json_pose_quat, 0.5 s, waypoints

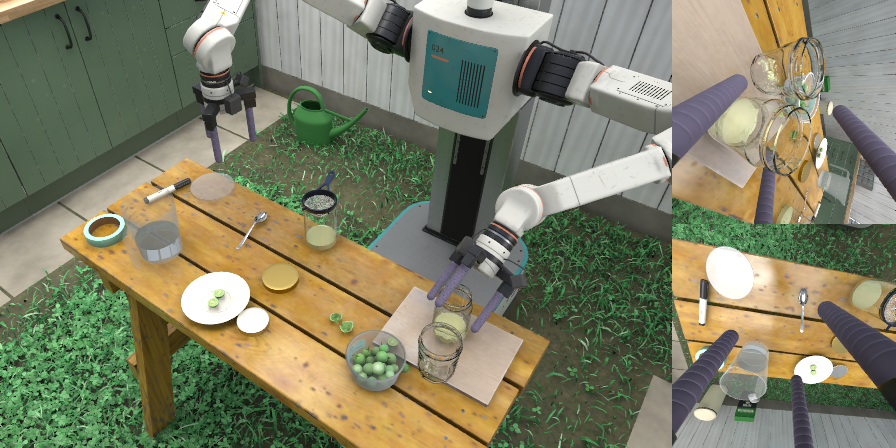R 649 -312 972, 0 1 -100, -83 55 0, 105. L 674 295 839, 79 -15 -59, 59 -9 81, 112. Camera 1377 554 1725, -59 -45 -68, -60 80 -1
{"right": {"position": [0.649, -0.312, 0.972], "rotation": [0.002, -0.473, 0.881, 0.003], "gripper": 0.105}, "left": {"position": [0.674, 0.295, 0.839], "rotation": [0.352, 0.680, 0.577, 0.283], "gripper": 0.112}}

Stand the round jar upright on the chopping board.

{"right": {"position": [0.648, -0.312, 0.973]}, "left": {"position": [0.597, 0.311, 0.897], "rotation": [0.352, 0.680, 0.577, 0.284]}}
